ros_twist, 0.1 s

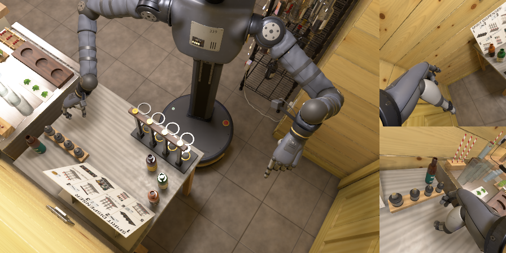R 417 -513 133, 21 11 -97, 34 -94 -3, 49, tips 15 15 124, 23 79 125, 6 79 125, -10 40 66, -21 39 60. L 520 340 502, 0 0 -100, -97 26 0, 72, tips 15 12 123, 15 -106 124, 6 -44 74, -10 -40 66, -21 -39 60. Base. Camera 920 121 1463, -41 -8 -91, -27 96 4

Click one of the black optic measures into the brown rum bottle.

right_twist: {linear: {x: 0.127, y: -0.212, z: 0.027}, angular: {x: -0.11, y: 0.28, z: -0.07}}
right_gripper: {position: 0.048}
right_thumb: {thumb_x: 0.000, thumb_y: 0.000, thumb_z: 0.000}
right_index: {index_x: 0.000, index_y: 0.000, index_z: 0.000}
right_middle: {middle_x: 0.000, middle_y: 0.000, middle_z: 0.000}
right_ring: {ring_x: 0.000, ring_y: 0.000, ring_z: 0.000}
right_little: {little_x: 0.000, little_y: 0.000, little_z: 0.000}
left_twist: {linear: {x: 0.000, y: 0.000, z: 0.000}, angular: {x: 0.00, y: 0.00, z: 0.00}}
left_gripper: {position: 0.072}
left_thumb: {thumb_x: 0.000, thumb_y: 0.000, thumb_z: 0.000}
left_index: {index_x: 0.000, index_y: 0.000, index_z: 0.000}
left_middle: {middle_x: 0.000, middle_y: 0.000, middle_z: 0.000}
left_ring: {ring_x: 0.000, ring_y: 0.000, ring_z: 0.000}
left_little: {little_x: 0.000, little_y: 0.000, little_z: 0.000}
cmd_vel: {linear: {x: 0.000, y: 0.000}, angular: {z: 0.00}}
